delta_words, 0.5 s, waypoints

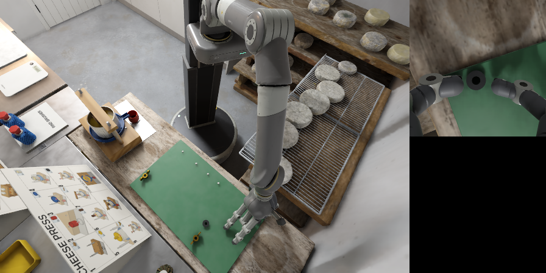R 249 837 93, 12 93 -36, -89 -6 -45, 33, tips 0 -30 158, 30 125 157, 0 27 160, -30 124 158. Base. Camera 856, 4 88 48, 100 -5 0

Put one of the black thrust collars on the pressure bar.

R down 5 near 1 tipaway 0 close 18t500507498i500493506m500488498r500497503 B500500500
